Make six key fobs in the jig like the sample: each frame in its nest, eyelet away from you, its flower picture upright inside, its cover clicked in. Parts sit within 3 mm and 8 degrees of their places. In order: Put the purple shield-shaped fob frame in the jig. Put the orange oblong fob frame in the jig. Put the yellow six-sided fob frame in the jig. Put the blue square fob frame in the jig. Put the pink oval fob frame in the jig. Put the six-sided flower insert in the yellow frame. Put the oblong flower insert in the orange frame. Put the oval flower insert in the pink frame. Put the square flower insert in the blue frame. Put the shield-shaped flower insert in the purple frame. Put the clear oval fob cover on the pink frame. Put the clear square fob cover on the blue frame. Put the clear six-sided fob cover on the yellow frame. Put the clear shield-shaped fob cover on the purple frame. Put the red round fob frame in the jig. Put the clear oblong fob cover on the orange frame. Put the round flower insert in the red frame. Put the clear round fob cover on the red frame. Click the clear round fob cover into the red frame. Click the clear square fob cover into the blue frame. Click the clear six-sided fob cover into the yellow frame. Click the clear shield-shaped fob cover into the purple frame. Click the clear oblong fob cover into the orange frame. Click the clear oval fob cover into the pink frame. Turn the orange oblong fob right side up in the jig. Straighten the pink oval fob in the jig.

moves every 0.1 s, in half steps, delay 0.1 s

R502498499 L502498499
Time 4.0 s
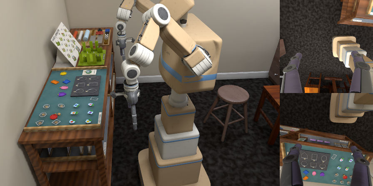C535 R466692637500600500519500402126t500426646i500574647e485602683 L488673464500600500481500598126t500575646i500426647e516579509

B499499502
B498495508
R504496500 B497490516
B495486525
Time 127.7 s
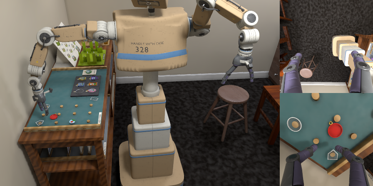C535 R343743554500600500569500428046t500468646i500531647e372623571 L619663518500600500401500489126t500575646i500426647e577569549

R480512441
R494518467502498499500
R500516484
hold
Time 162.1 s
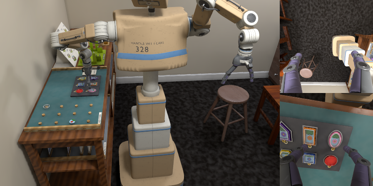C535 R403741633500600501517501401091t500444646i500552647e375642600 L619663518500600500401500489126t500575646i500426647e577569549

R487498412498484501500t500507500i500489500
R488498414498482501500t500508500i500488500
R487498412500482500500t500508500i500488500
R487498412500482500500t500508500i500495500
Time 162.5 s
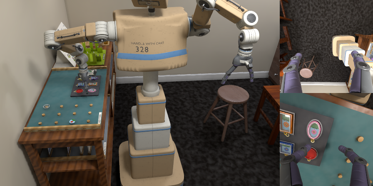C535 R400741614499600500530500405069t500453646i500538647e372635588 L619663518500600500401500489126t500575646i500426647e577569549

R487498412499482498500t500508500i500495500
R486498410499482498500t500510500i500497500
R485500413500482500500t500501500
R487500412500482500500t500501500i500494499
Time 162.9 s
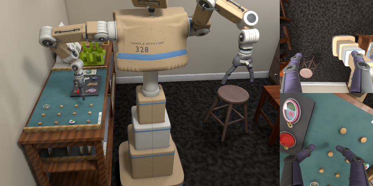C535 R397742595500600499542500409052t500463646i500532647e371626577 L619663518500600500401500489126t500575646i500426647e577569549

R487500412502482499500t500501500i500499500
R488500414502482499500t500504499i500497499
R486500410500482500500t500505500i500501500
R485502413500482500500t500502500
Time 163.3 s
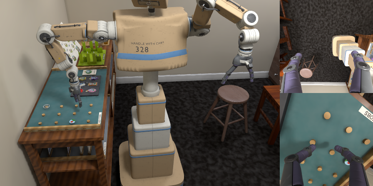C535 R394742575500600500554500416048t500465646i500529646e372620572 L619663518500600500401500489126t500575646i500426647e577569549

R487502416500484500500t500502500i500498500
R489504424500486500500t500502500i500501500
R489506433500486500500
R491506441501486502500t500502500
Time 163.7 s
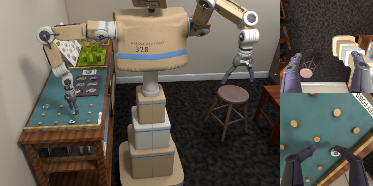C535 R391744557501600500563499423045t500468646i500529646e372621571 L619663518500600500401500489126t500575646i500426647e577569549

R495508453501490502500
R496510463500492500500
R497514477
R499514489
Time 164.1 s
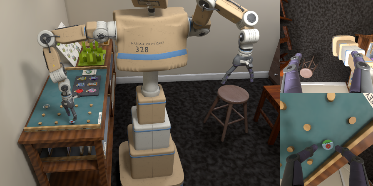C535 R389746547500600500569500428045t500469646i500530646e372628571 L619663518500600500401500489126t500575646i500426647e577569549

R501508497
hold
hold
R504512503
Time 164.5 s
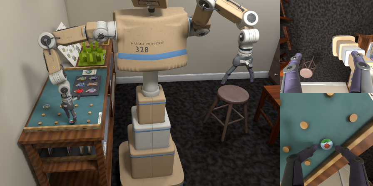C535 R389748546500600500569500428045t500469646i500530646e372631572 L619663518500600500401500489126t500575646i500426647e577569549

R504524503500502500500
R504520503
R504508503
R502502504
